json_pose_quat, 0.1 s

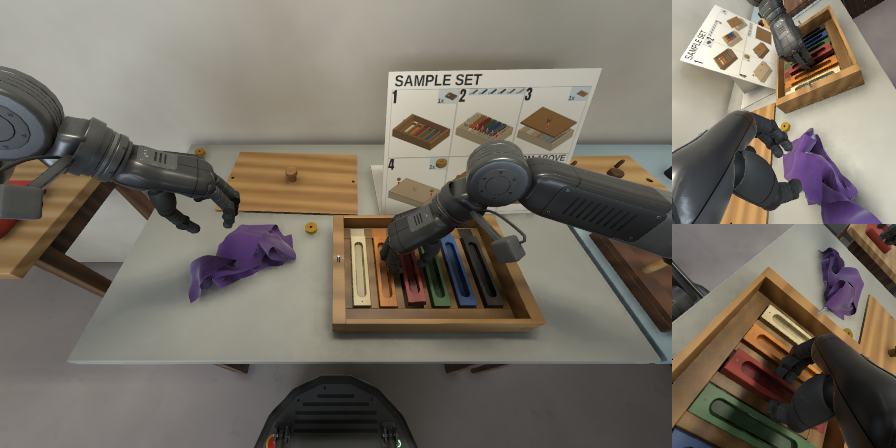R 386 -142 39, -3 -18 -98, -3 98 -18, 26, tips 15 26 124, 23 68 125, 6 67 126, -10 43 55, -22 42 51. L 402 203 152, 0 0 -100, -34 94 0, 35, tips 15 -22 125, 24 -72 125, 6 -72 125, -10 -41 66, -21 -39 59. Base. Head 0 43. Camera 161 0 468, 60 0 -80, 0 -100 0
{"right": {"position": [0.386, -0.142, 0.039], "rotation": [0.015, 0.014, -0.996, 0.091], "gripper": 0.026, "thumb": [0.015, 0.026, 0.124], "index": [0.023, 0.068, 0.125], "middle": [0.006, 0.067, 0.126], "ring": [-0.010, 0.043, 0.055], "little": [-0.022, 0.042, 0.051]}, "left": {"position": [0.402, 0.203, 0.152], "rotation": [0.000, 0.172, -0.985, 0.002], "gripper": 0.035, "thumb": [0.015, -0.022, 0.125], "index": [0.024, -0.072, 0.125], "middle": [0.006, -0.072, 0.125], "ring": [-0.010, -0.041, 0.066], "little": [-0.021, -0.039, 0.059]}, "base": [0.000, 0.000, 0.000], "head": [-0.001, 0.752]}

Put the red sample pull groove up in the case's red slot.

{"right": {"position": [0.384, -0.140, 0.037], "rotation": [0.003, 0.012, -0.996, 0.089], "gripper": 0.012, "thumb": [0.016, 0.038, 0.121], "index": [0.022, 0.062, 0.123], "middle": [0.006, 0.060, 0.124], "ring": [-0.010, 0.044, 0.055], "little": [-0.021, 0.041, 0.052]}, "left": {"position": [0.401, 0.202, 0.153], "rotation": [0.000, 0.172, -0.985, 0.001], "index": [0.024, -0.071, 0.124], "ring": [-0.010, -0.041, 0.065], "little": [-0.021, -0.039, 0.060]}, "head": [-0.004, 0.752]}
